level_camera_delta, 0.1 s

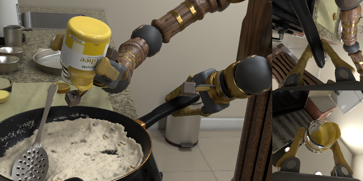R -80 174 600, -23 -47 -85, 87 29 -40, 73. L 112 328 781, -59 57 57, -42 -82 38, 18. Camera 415, 2 36 93, 100 -7 0

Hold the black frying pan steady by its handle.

R500500500496493489490 L500501500499500499482
